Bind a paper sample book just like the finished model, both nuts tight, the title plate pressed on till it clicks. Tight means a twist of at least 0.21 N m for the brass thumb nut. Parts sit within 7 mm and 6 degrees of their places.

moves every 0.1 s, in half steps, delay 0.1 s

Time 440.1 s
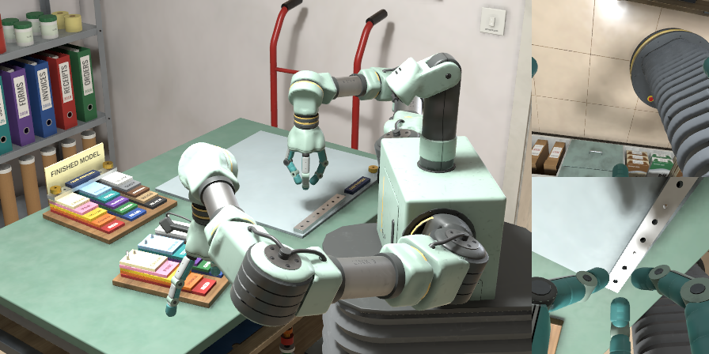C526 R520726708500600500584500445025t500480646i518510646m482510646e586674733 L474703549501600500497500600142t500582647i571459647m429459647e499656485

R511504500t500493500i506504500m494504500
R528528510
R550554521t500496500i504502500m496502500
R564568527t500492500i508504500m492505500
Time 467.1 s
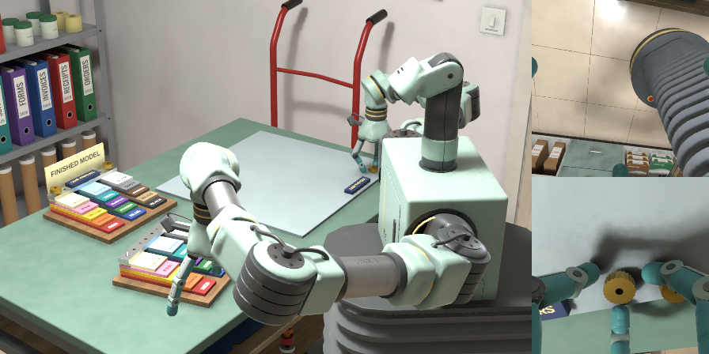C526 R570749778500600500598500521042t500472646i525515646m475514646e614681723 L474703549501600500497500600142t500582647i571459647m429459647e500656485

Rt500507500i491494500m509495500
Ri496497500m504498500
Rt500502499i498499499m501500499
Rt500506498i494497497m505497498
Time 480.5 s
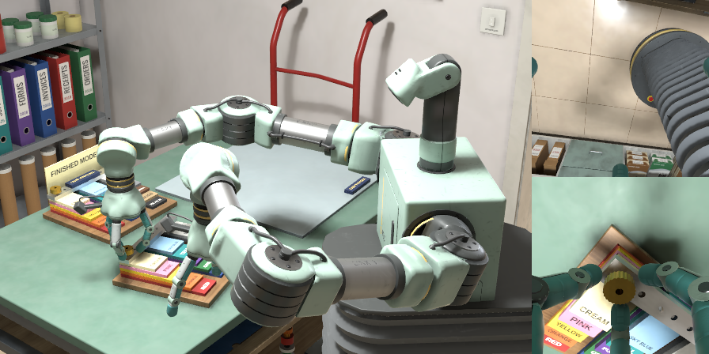C526 R419734642500600500501500600037t500474646i523513646m477513647e482671674 L474703549501600500497500600142t500582647i571459647m429459647e500656485

R503496499500358500500t500505500i496498500m505497500
R502496501500358500500
R504498502500372500500t500505500i496498500m505497500
R504498500500416500500t500505500i496497500m505497500
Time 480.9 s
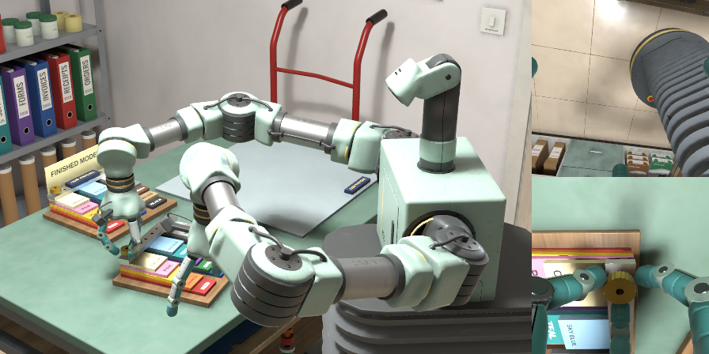C526 R419734642500600500426500567027t500478647i519511647m482510647e482669674 L474703549501600500497500600142t500582647i571459647m429459647e500656485

R504498500500460500500t500505500i496497500
Rt500501499i498499499m503499498
Rt500504498i495497497m507497496
Rt500508496i491494495m511494494
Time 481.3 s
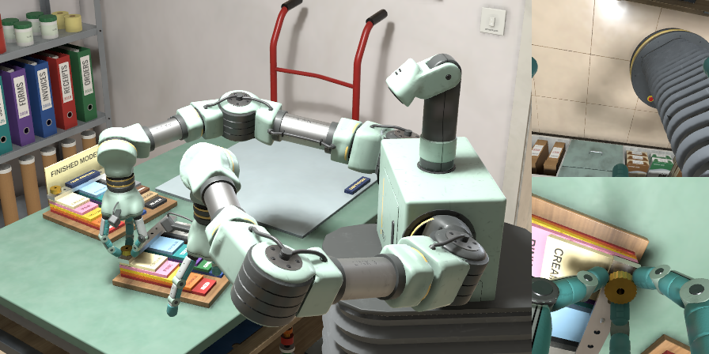C526 R419734642500600500415500553024t500480647i517510646m483509647e482669674 L474703549501600500497500600142t500582647i571459647m429459647e500656485

R503496499500516500500i490494495m512494494
R503496499500560500500
R503496499500604500500m511494495
R503496499499634502500i491496496m509494496
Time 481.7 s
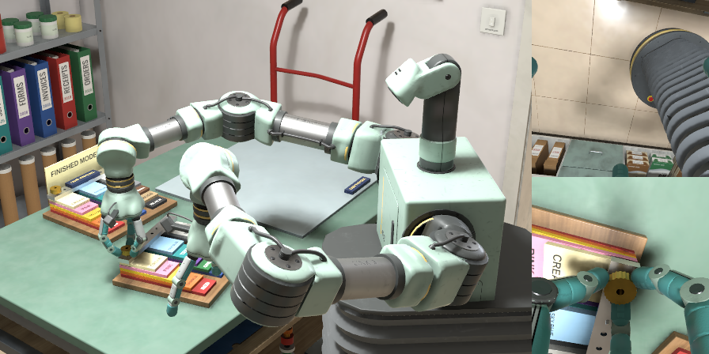C526 R419734642500600500434500575023t500480646i517509646m484510646e482669674 L474703549501600500497500600142t500582647i571459647m429459647e500656485

R502496501499644502500t500505498i493497497m507495497
R502496501500646500500t500506497i492497496m508494496
R502498501500646500500t500507497i491496496m510493495
R503498499500646500500t500508497i490496496e496518494
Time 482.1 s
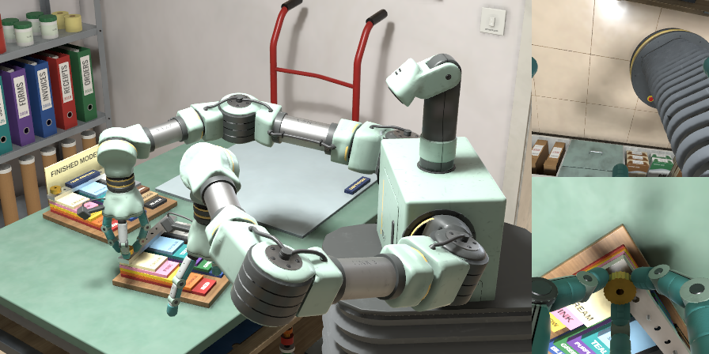C526 R419734642500600500514500599023t500480646i517509646m483509646e482671674 L474703549501600500497500600142t500582647i571459647m429459647e500656485

R503496499500646500500i491496496
R504496502500646500500
R504498502500646500500
R504498502502646501500
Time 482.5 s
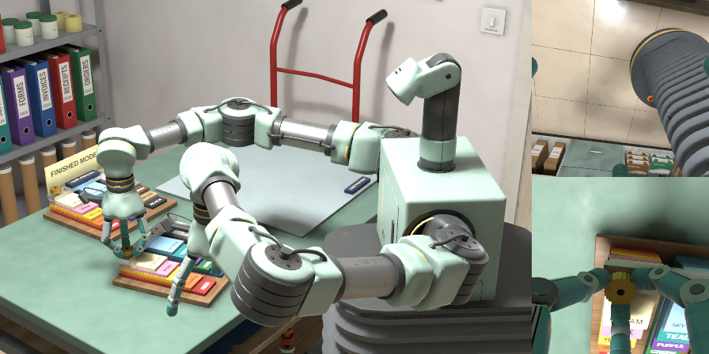C526 R419734642500600500585500552023t500481646i517510646m484510646e482673675 L474703549501600500497500600142t500582647i571459647m429459647e500656485

R504498502500646500500
R502496501500646500500e497522492
R504498502500646500500
R504498502500646500500
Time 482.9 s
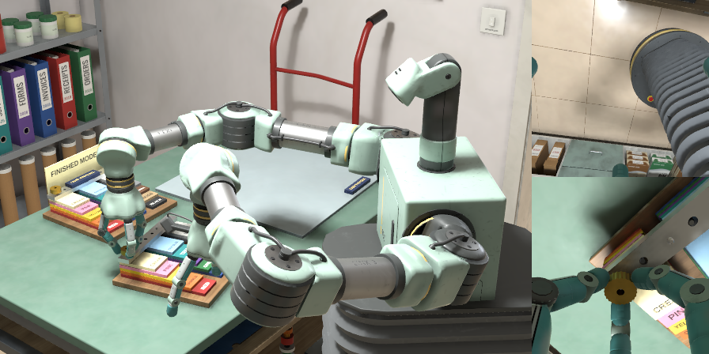C526 R419734642500600500594500467023t500481646i517510646m484510646e482676675 L474703549501600500497500600142t500582647i571459647m429459647e500656485

R504496502500646500500
R504496502500646500500
R504498502500646500500
R504498500500646500500
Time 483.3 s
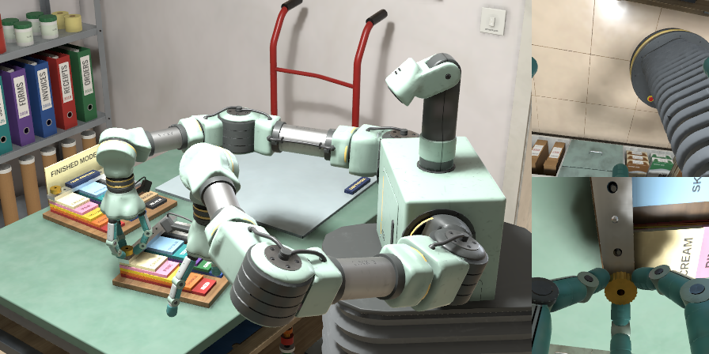C526 R419734642500600500535500406023t500481646i517510646m484510646e482678675 L474703549501600500497500600142t500582647i571459647m429459647e500656485

R504498500500646500500
R504496500500646500500
R504498500500646500500i490496496m510492495
R504498500500646500500e495528485 Le497504503
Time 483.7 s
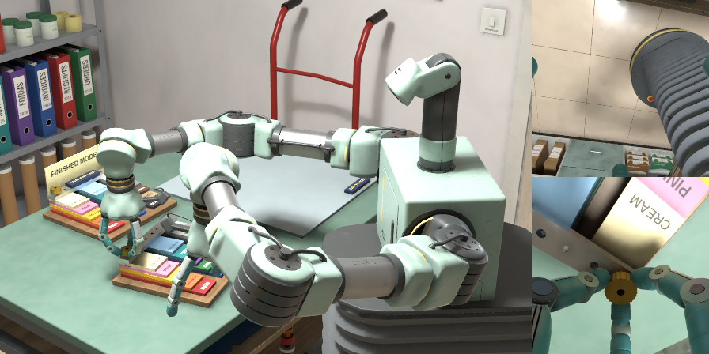C526 R419734642500600500450500414022t500481646i517510646m484510646e482681675 L474703549501600500497500600142t500582647i571459647m429459647e500656485

R504498500500646500500
R503498499500646500500
R502496501500632500500t500505498i494497497m507495497
R502498501500592500500t500501499i498499499m502499499
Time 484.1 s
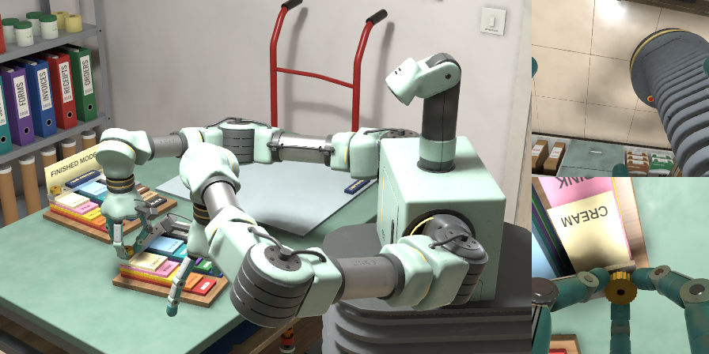C526 R419734642500600500402500483023t500481646i517510646m484510647e482686674 L474703549500600500497500600142t500582647i571459647m429459647e500656485

R502498501500548500500t500499500i501501500m499501500
R504498500t500498500i502502500m497501500
Rt500497500i502502500m496501500
R504496500499500502500t500495500i504503500m495503500
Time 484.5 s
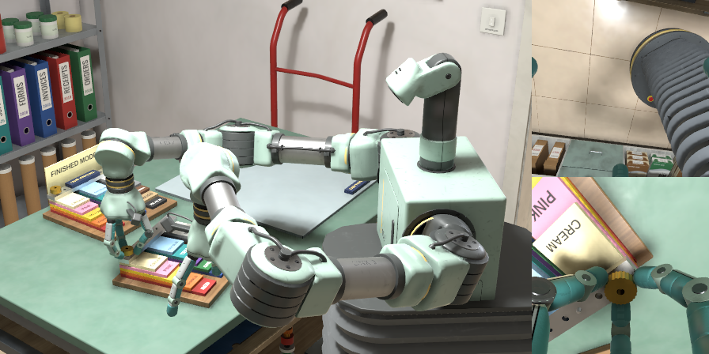C526 R419734642500600500400500504028t500478646i519512646m481511647e481687674 L474703549501600500497500600142t500582647i571459647m429459647e500656485

Ri503502500
hold
Ri501500500
R503498499500486500500m499500500
R502496501500444500500
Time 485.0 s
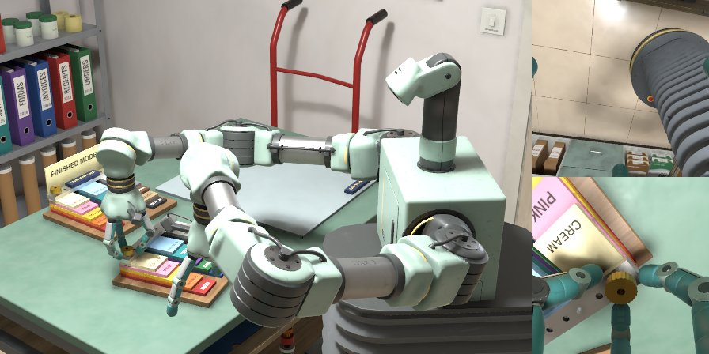C526 R419734642500600500400500504036t500474646i522513646m478513647e482687674 L474703549501600500497500600142t500582647i571459647m429459647e500656485

R500496500500400500500
R502494501500372500500
R502496501500364500500
R504496502500362500500
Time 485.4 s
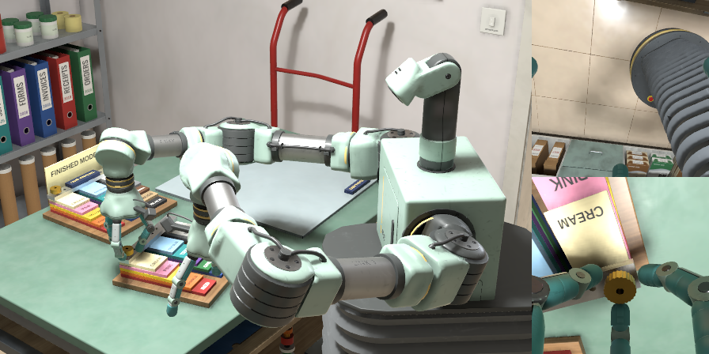C526 R419734642500600500414500449036t500474646i522513646m477513647e482683674 L474703549501600500497500600142t500582647i571459647m429459647e500656485

R502496501500362500500
R504498500500362500500
R503498499500362500500
R504498500500360500500
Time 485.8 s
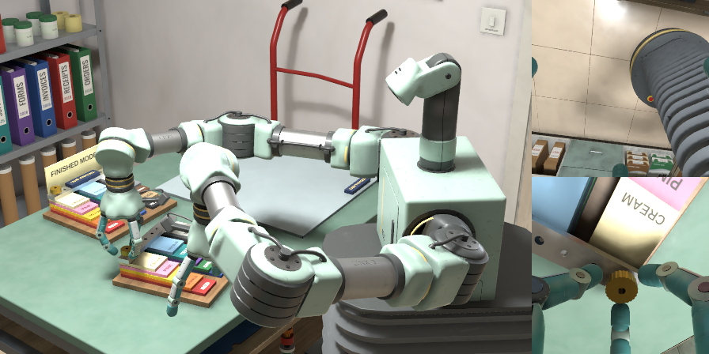C526 R419734642500600500480500402036t500474646i522513646m477513647e482680675 L474703549501600500497500600142t500582647i571459647m429459647e500656485

R502496501500362500500
R504496500499362502500
R503496499499362502500
R504496500500362500500
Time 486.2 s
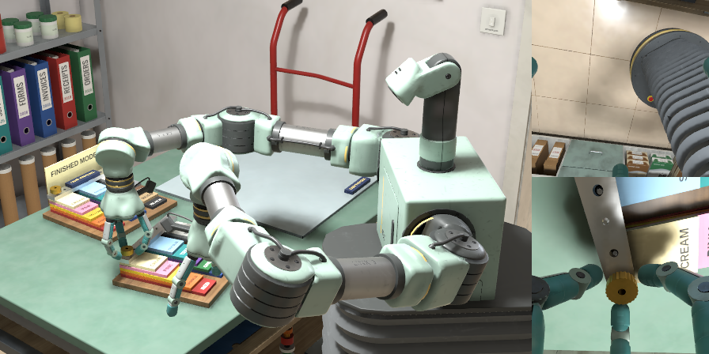C526 R419734642500600500560500420036t500474646i522513646m477513647e482677675 L474703549501600500497500600142t500582647i571459647m429459647e500656485

R502496501500362500500e497492488
R504498502500362500500
R503498499500360500500
R504498500500360500500
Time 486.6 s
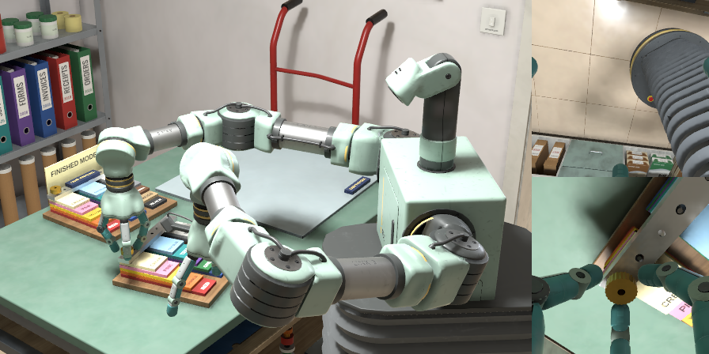C526 R419734642500600500600500491036t500474646i522513646m477513647e482674675 L474703549501600500497500600142t500582647i571459647m429459647e500656485

R503496499499362502500
R504496502499362502500
R504496502499362502500
R504498502500362500500
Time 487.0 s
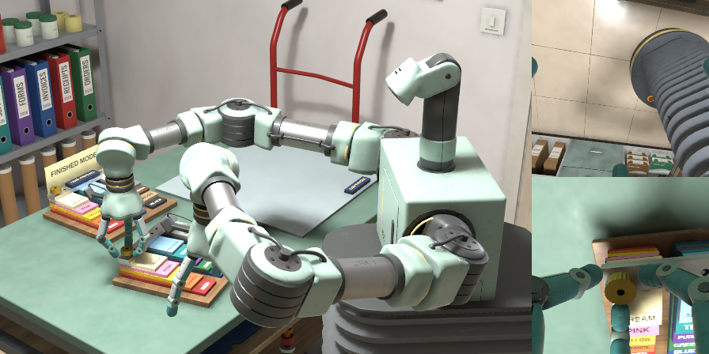C526 R419734642500600500573500568036t500474646i522513646m477513647e482672675 L474703549501600500497500600142t500582647i571459647m429459647e500656485

R503498499500362500500
R503498499500362500500
R503496499500360500500
R504496500500360500500
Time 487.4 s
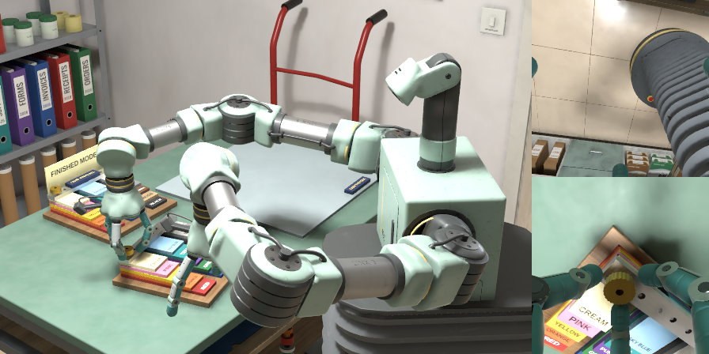C526 R419734642500600500499500600036t500474646i522513646m477513647e482670674 L474703549501600500497500600142t500582647i571459647m429459647e500656485

R504496502500362500500t500505500i496498500m504497500
R504498500500362500500
R502498501499376502500t500505500i496498500m505498500
R503498499499416502500t500502500i496498500m505498500
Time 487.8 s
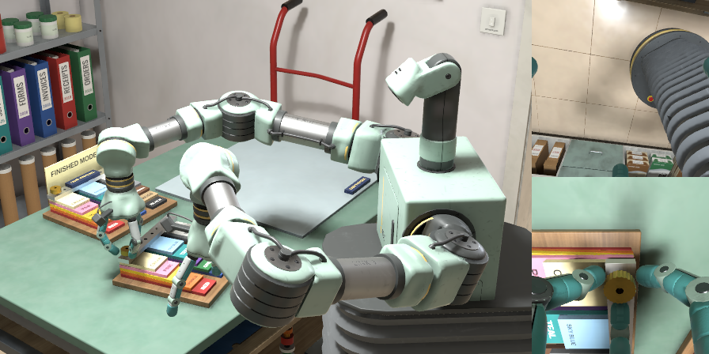C526 R419734642500600500425500566029t500478647i519511646m480511647e482668674 L474703549501600500497500600142t500582647i571459647m429459647e500656485

Rt500499500i496498500m505498500
Rt500502499i499499499m502499499
Rt500506498i496497498m505497497
Rt500509497i492495496m509495495
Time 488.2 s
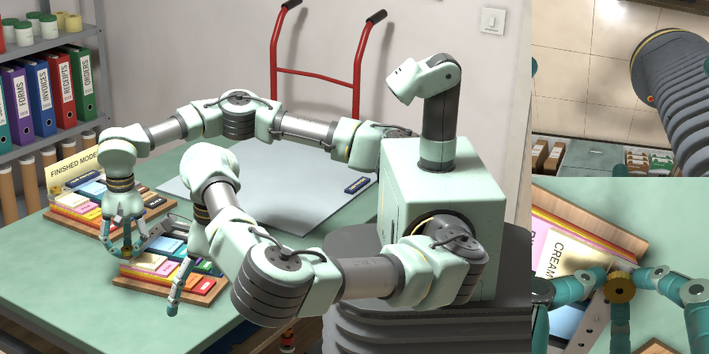C526 R419734642500600500410500544024t500479646i517510646m483510647e483668674 L474703549501600500497500600142t500582647i571459647m429459647e500656485

R503496499500514500500t500506498i493496497m507496497
R503496499500558500500e495512491
R503496499500604500500
R504496502500636500500t500506498
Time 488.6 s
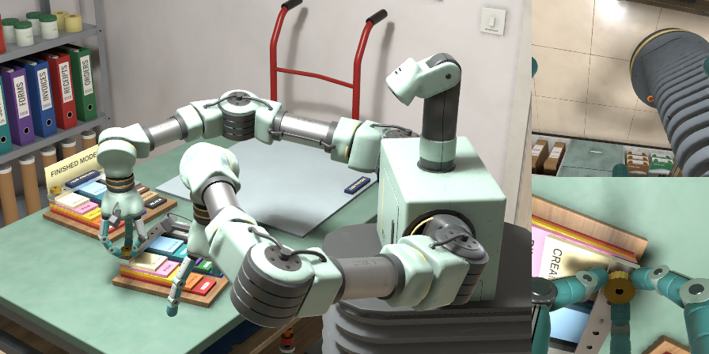C526 R419734642500600500426500567023t500480646i517509646m483510646e482669674 L474703549501600500497500600142t500582647i571459647m429459647e499656485

R504496502500644500500
R503498499500646500500t500507497i492497496m508495496
R503498499500646500500t500508496i491496495m509494495
R503498499500646500500i490496496m510494495
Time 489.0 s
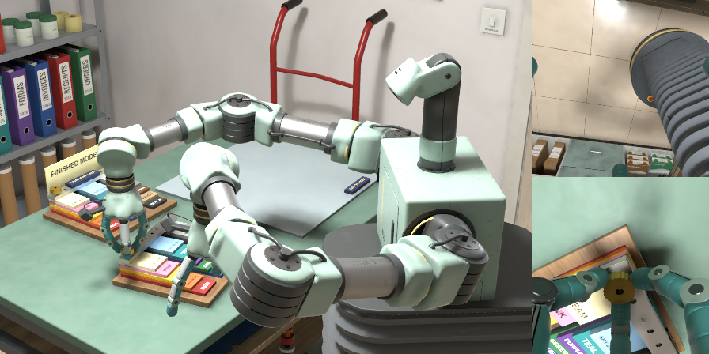C526 R419734642500600500504500600023t500480646i516510646m483510646e482670674 L474703549501600500497500600142t500582647i571459647m429459647e500656485

R502496501500646500500
R502496501500646500500i491495496e496520494
R502496501500646500500
R502496501500646500500
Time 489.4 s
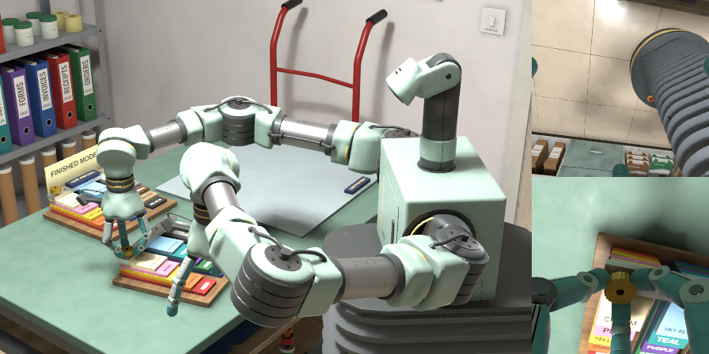C526 R419734642500600500579500561022t500481646i516510646m484510646e482673674 L474703549501600500497500600142t500582647i571459647m429459647e500656485

R502496501500646500500
R502496501502646501500
R502498501502646501500i490496495
R502496501500646500500
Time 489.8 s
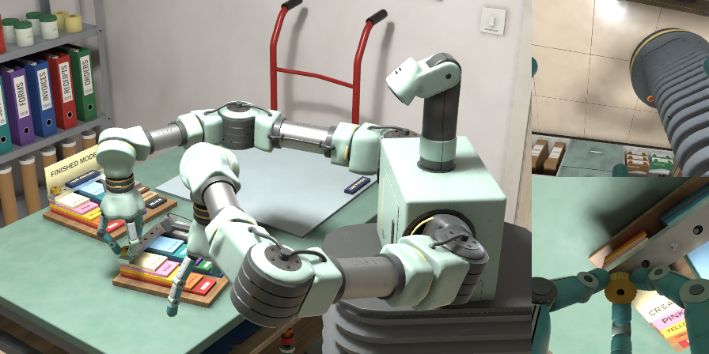C526 R419734642500600500597500477023t500481646i516510646m484511646e482675675 L474703549501600500497500600142t500582647i571459647m429459647e500656485

R502496501499646502500
R504496502500646500500
R504496502500646500500e495522491
R503496499500646500500
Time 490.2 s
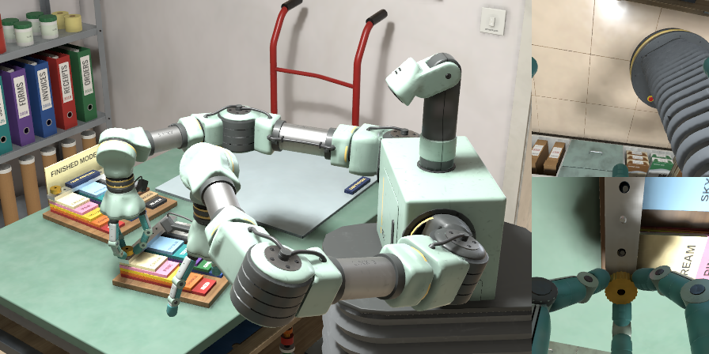C526 R419734642500600500545500410023t500481645i516511646m484511646e482678675 L474703549501600500497500600142t500582647i571459647m429459647e500656485

R502498501500646500500
R503496499500646500500
R502496501500646500500
R503496499500646500500
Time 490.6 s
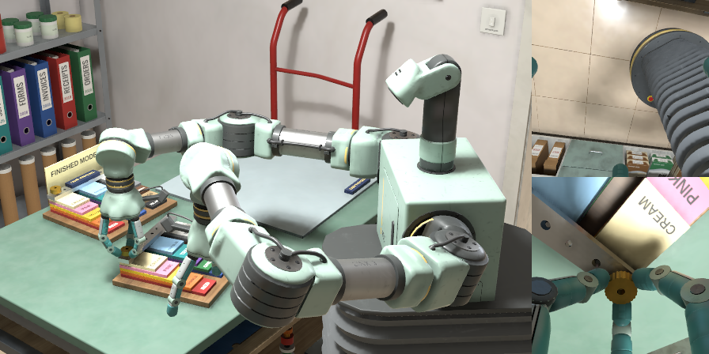C526 R419734642500600500459500409023t500481646i517510646m484511646e482681675 L474703549501600500497500600142t500582647i571459647m429459647e500656485

R503498499500646500500t500507498i488496495m509492495
R504496500500646500500
R504496502500632500500t500505498i492498497m505495497e494526484
R504498502500592500500t500501499i499500499m502500499
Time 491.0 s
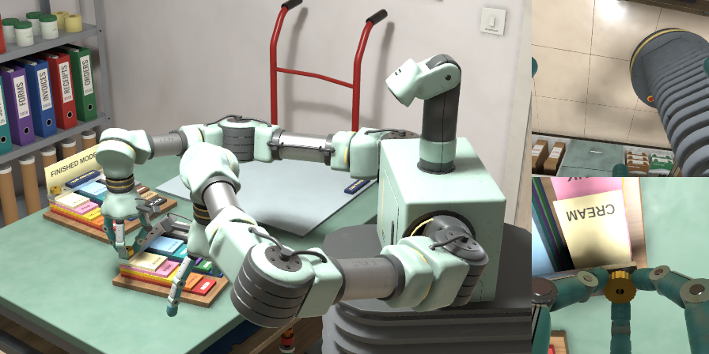C526 R419734642500600500404500472023t500480646i516510646m484510646e482684674 L474703549501600500497500600142t500582647i571459647m429459647e500656485

R502498501500548500500t500499499i501500500m500501500
Rt500498500i502501500m499502500
R503496499500504500500t500497500i503502500m497502500
Rt500497500i503502500m496502500
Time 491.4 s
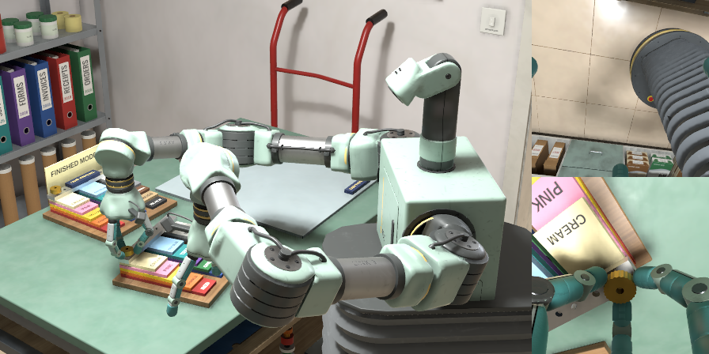C526 R419734643500600500400500493028t500478646i519511646m483512646e481686674 L474703549501600500497500600142t500582647i571459647m429459647e500656485

Rm496502500
R504498500t500498500i502501500m496501500
hold
hold
R504496500500450500500t500499500
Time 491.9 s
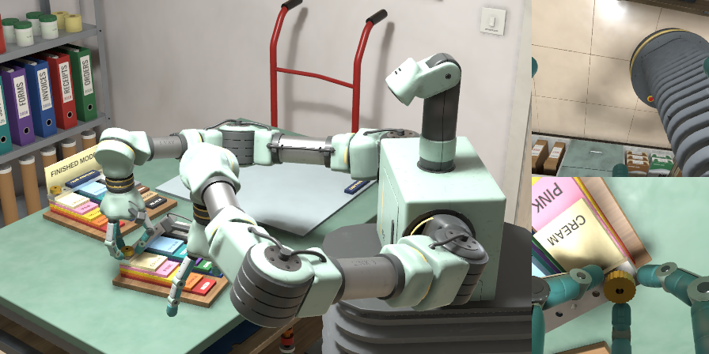C526 R419734642500600500400500493035t500475646i522513646m478514646e481686674 L474703549501600500497500600142t500582647i571459647m429459647e500656485

R504496500500402500500
R504494502500362500500
R504496502500356500500
R502496501500354500500
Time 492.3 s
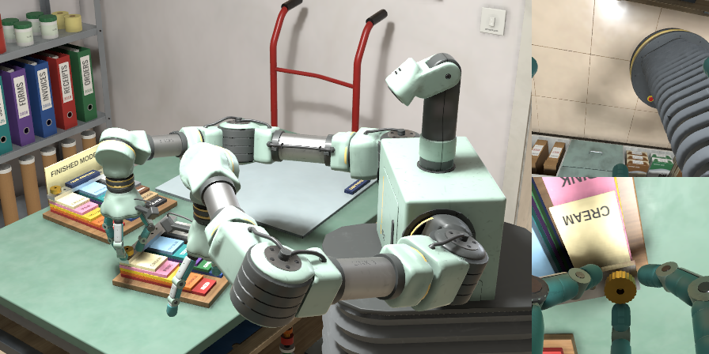C526 R419734642500600500419500441036t500474646i522513646m478514646e482683674 L474703549501600500497500600142t500582647i571459647m429459647e500656485

R503496499499354502500
R503496499500354500500
R504496502500354500500
R504498502500354500500
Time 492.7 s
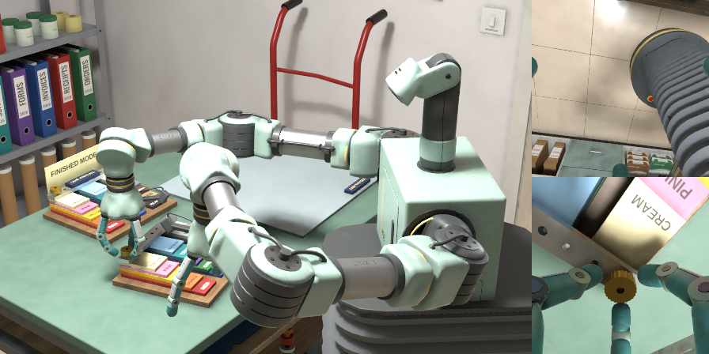C526 R419734642500600500494500400036t500474646i522513646m478514646e482679675 L474703549501600500497500600142t500582647i571459647m429459647e500656485

R502498501500354500500
R503498499500354500500
R503496499500352500500
R503496499500352500500
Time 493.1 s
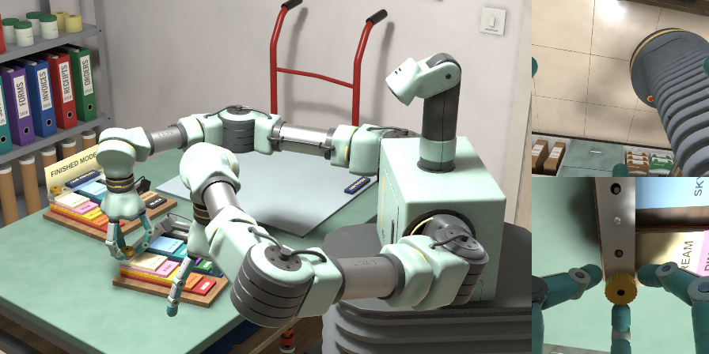C526 R419734642500600500574500432036t500474646i522513646m478514646e482676675 L474703549501600500497500600142t500582647i571459647m429459647e500656485

R504498500500352500500
R504496500500354500500
R504496500500354500500
R504496502500354500500
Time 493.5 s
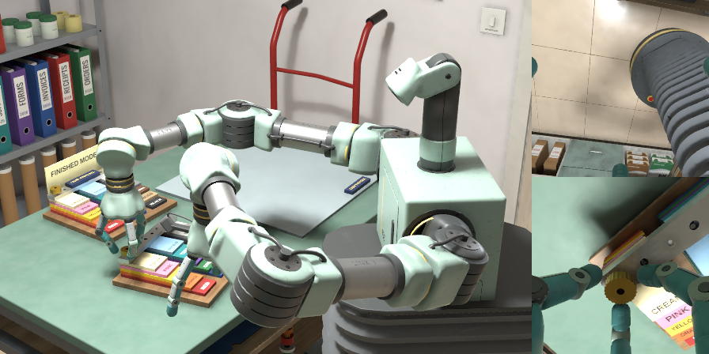C526 R419734642500600500599500515036t500474646i522513646m478514646e482673675 L474703549501600500497500600142t500582647i571459647m429459647e500656485

R502496501499354502500
R502498501500354500500e496500490
R502498501500354500500
R504498500500354500500
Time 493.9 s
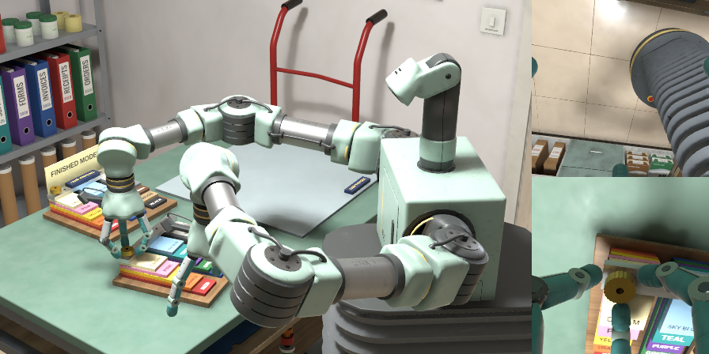C526 R419734643500600500551500586036t500474646i522513646m478514646e482671674 L474703549501600500497500600142t500582647i571459647m429459647e500656485

R504498500500354500500
R504496500500354500500
R502496501500352500500t500503500i498499500m503498500
R503496499500352500500t500509500i497498500m503497500
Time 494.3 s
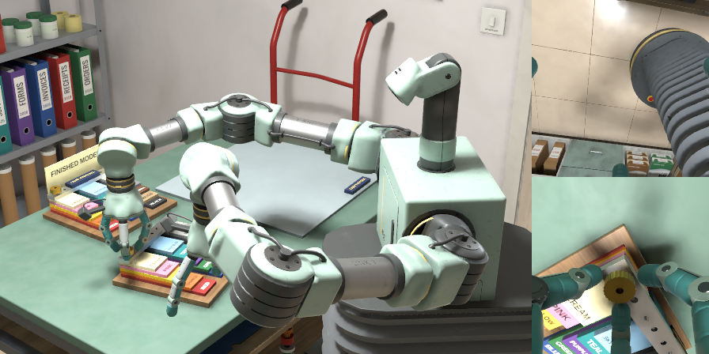C526 R419734642500600500466500594036t500474646i522513646m478514646e482669674 L474703549501600500497500600142t500582647i571459647m429459647e500656485

R503498499500362500500t500504500m503497500
R504498500500404500500t500504500i497498500m504498500
R504498502500450500500t500499500i497498500m504498500
Ri497498500m504498500
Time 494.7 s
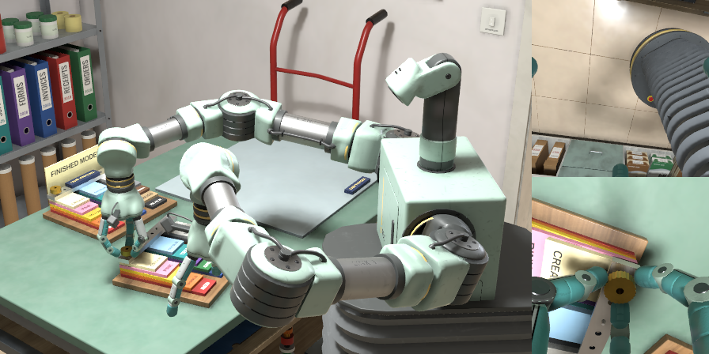C526 R419734642500600500412500547026t500479646i519511646m482511646e482668674 L474703549501600500497500600142t500582647i571459647m429459647e500656485

Ri497498500m499500500
Rt500504499i497499499m503498498
R504498500500510500500t500507497i493497496m508496496
R504498500500550500500t500507498
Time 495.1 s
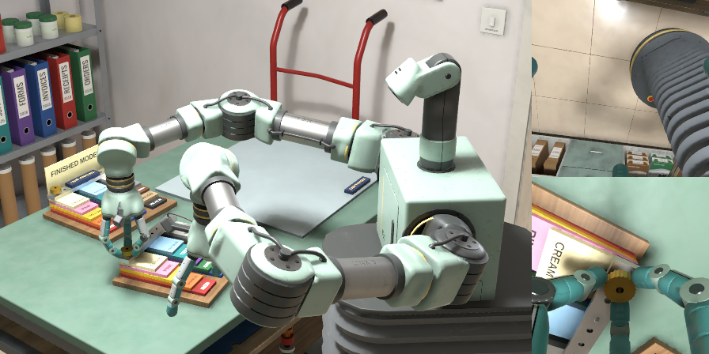C526 R419734642500600500410500544024t500479646i517510646m483510646e482668674 L474703549501600500497500600142t500582647i571459647m429459647e500656485

R504496502500596500500i494496497
R502496501500632500500t500505498
R502496501500644500500i493497497m506495497
R503498499500646500500t500506498i491497497m507495497
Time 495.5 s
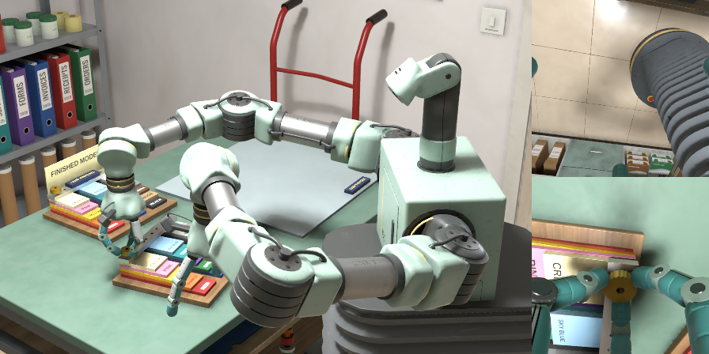C526 R419734642500600500448500585023t500480646i518509646m484510646e482669674 L474703549501600500497500600142t500582647i571459647m429459647e500656485

R503498499500646500500t500507497i491497496m508494496e496520494
R503498499500646500500t500508497i490496496m510494495
R504498502500646500500
R504496502500646500500
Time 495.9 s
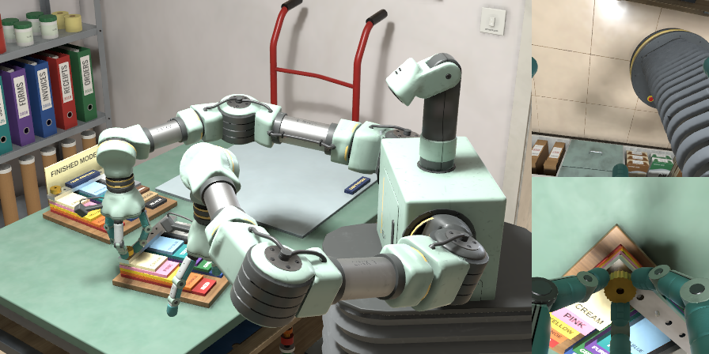C526 R419734642500600500532500595023t500481646i517510646m483510646e482672674 L474703549501600500497500600142t500582647i571459647m429459647e500656485

R504496502500646500500
R502498501500646500500
R502498501502646501500
R502498501502646501500
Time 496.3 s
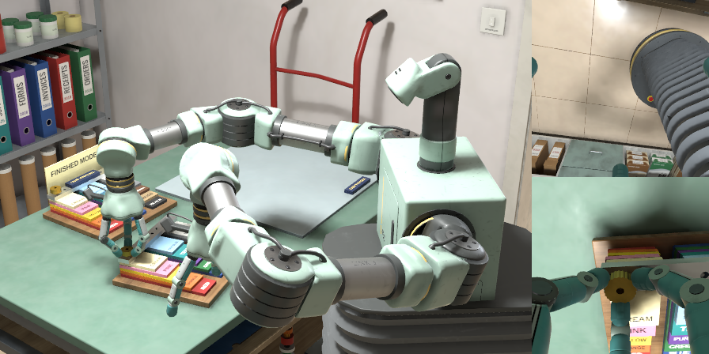C526 R419734642500600499594500535022t500481646i517510646m483510646e482673675 L474703549501600500497500600142t500582647i571459647m429459647e500656485

R504498502502646501500
R504498502500646500500
R504498502500646500500e495524491
R504496502500646500500
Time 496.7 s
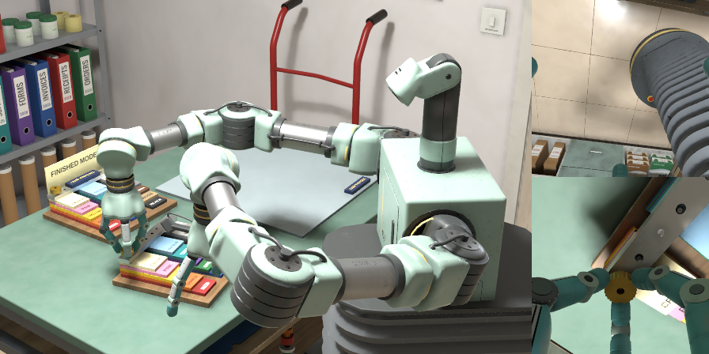C526 R419734642500600500587500450022t500481646i517510646m484510646e482676675 L474703549501600500497500600142t500582647i571459647m429459647e500656485

R504498502500646500500
R504498502500646500500
R504498500500646500500
R504498500500646500500
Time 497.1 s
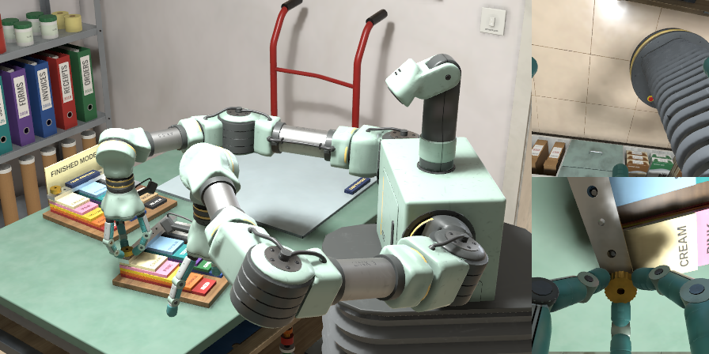C526 R419734642500600500517500401022t500481646i517510646m484510646e482679675 L474703549501600500497500600142t500582647i571459647m429459647e500656485

R503498499500646500500
R502498501500646500500
R502498501500646500500
R504498502500646500500
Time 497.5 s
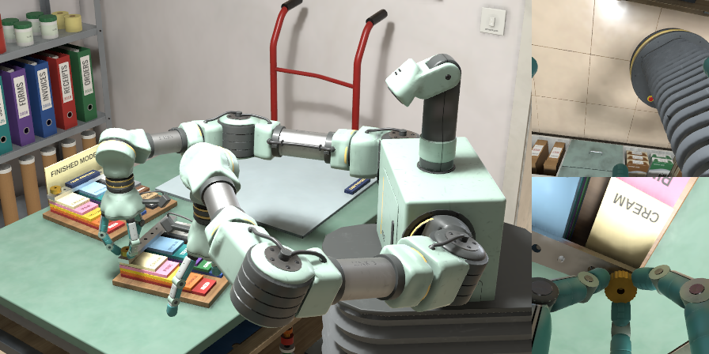C526 R419734642500600500435500424022t500481646i517510646m484510646e482682674 L474703549501600500497500600142t500582647i571459647m429459647e500656485

R504498500500638500500t500505498i492496497m507495497
R504498500500600500500t500502499i497499499m502498499
R503498499500556500500t500499500i501500500m499500500
Rt500498500i502501500m498501500
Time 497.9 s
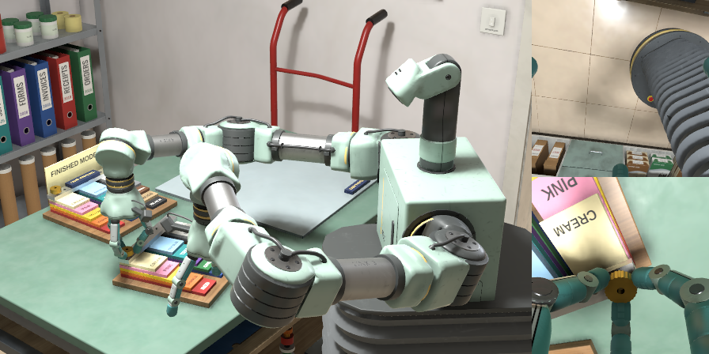C526 R419734642500600500401500489024t500480646i518510646m483510646e482685674 L474703549501600500497500600142t500582647i571459647m429459647e500656485

Rt500497500i503502500m497501500
Rt500496500i503503500m496502500
Rt500496500i503502500m496502500
R504496502t500497500
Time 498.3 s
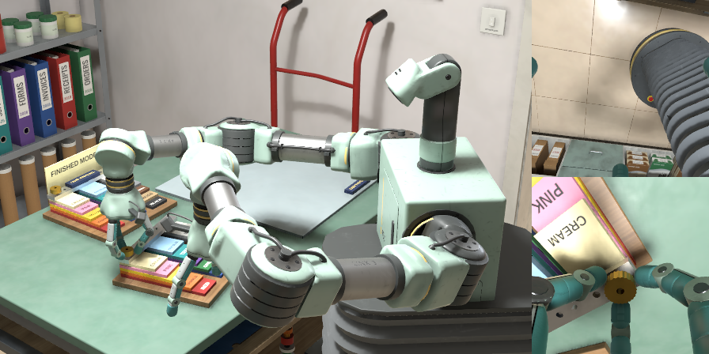C526 R419735642500600500400500493032t500476646i521512646m480512646e482685674 L474703549501600500497500600142t500582647i571459647m429459647e500656485

R504496502502492501500
R504494502501452503500t500499500i501501500m499500500e498502495
R503494499499404502500
R503494499500368500500
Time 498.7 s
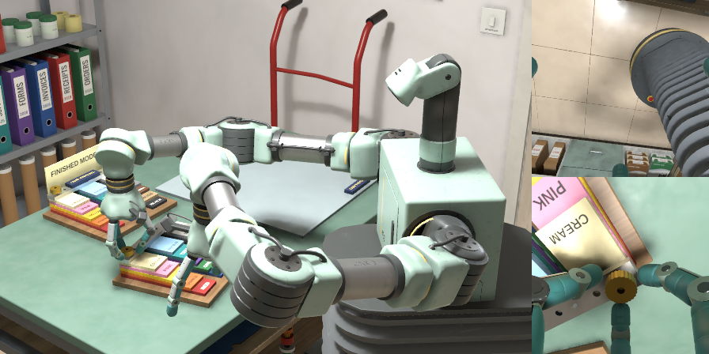C526 R419734642500600500402500479036t500474646i522513646m478513646e482685674 L474703549501600500497500600142t500582647i571459647m429459647e500656485

R502496501500356500500
R504496502500352500500
R504496502500352500500
R504496502500352500500
